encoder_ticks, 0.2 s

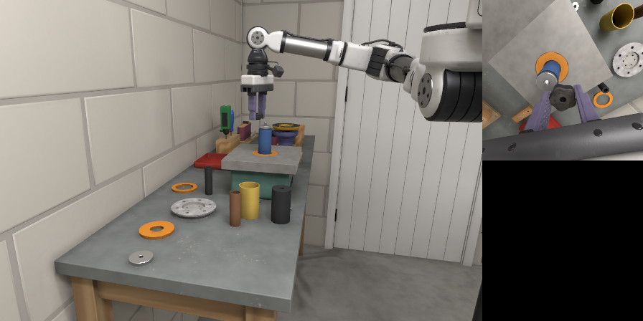R joints 63 98 -80 91 98 -100 -150, 759 -158 247, 0 0 -100, 2 100 0, 37. Torso joints 666. Base. Camera 205 700 377, 56 -78 -26, -81 -58 0
2762,3164,1140,3080,3164,911,346,37,666,0,0,2048

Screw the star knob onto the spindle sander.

2797,3157,1151,3095,3162,900,274,0,666,0,0,2048
